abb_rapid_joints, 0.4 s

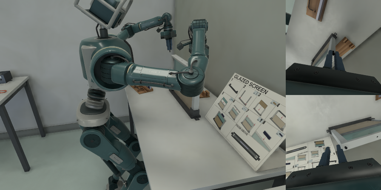R joints 85 37 -57 103 -90 104 -117, 465 -129 317, 16 22 -96, -4 98 21, 22. L joints 114 63 -96 89 -74 99 143, 474 356 325, 7 -12 -99, 91 42 1, 9. Torso joints 356. Base. Camera 49 -962 608, 14 89 -43, 98 -18 -5
T_ROB_R: MoveAbsJ [84.9,37.1,-57.4,103.2,-90.2,104.4,-117.0], vmax, fine, tool0;
T_ROB_R: g_MoveTo 21.9;
T_ROB_L: MoveAbsJ [114.5,62.8,-96.1,89.2,-74.3,99.1,143.0], vmax, fine, tool0;
T_ROB_L: g_MoveTo 8.6;
Set_torso [355.9];
Set_base [0.0,0.0,0.0];

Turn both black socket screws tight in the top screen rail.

T_ROB_R: MoveAbsJ [101.7,23.3,-77.7,82.8,-81.2,105.1,-139.3], vmax, fine, tool0;
T_ROB_L: MoveAbsJ [115.6,51.0,-99.0,83.5,-74.9,102.1,142.6], vmax, fine, tool0;
T_ROB_L: g_MoveTo 0.0;
Set_torso [349.1];
Set_base [-0.1,0.2,0.0];
